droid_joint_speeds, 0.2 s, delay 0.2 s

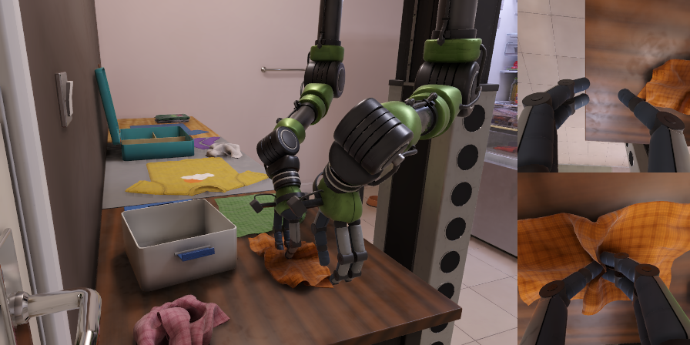R joints -44 -3 76 38 -49 115, 320 84 18, 0 0 -100, 0 -100 0, 0, tips 0 -10 145, 12 4 147, -12 3 146. L joints 33 -11 100 35 -109 64, 339 316 112, 0 0 -100, 2 -100 0, 36, tips 0 27 146, 12 -26 146, -12 -26 146. Torso joints 793. Base. Camera 627 792 425, -31 -91 -28, -95 32 1

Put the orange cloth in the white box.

[0.36, -0.32, 0.53, 0.82, -0.21, -0.63, 1.00, 0.000, 0.000, 0.000, 0.000, 0.005, -0.003, 0.000, 0.000, 0.000, 0.00, 0.00, 0.00, 0.00, 0.00, -0.01, 0.71, 0.000, 0.000, 0.000, 0.000, 0.000, 0.000, 0.000, 0.000, 0.000, 0.001, 0.000, 0.000, 0.00]
